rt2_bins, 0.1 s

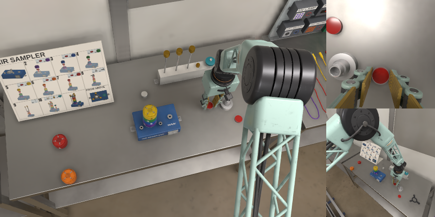R 836 -275 901, 0 0 -100, 0 100 0, 37. Base. Camera 318 148 2151, 39 -15 -91, -25 -97 5

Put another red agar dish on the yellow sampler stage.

0 127 137 141 128 128 128 208 128 128 128
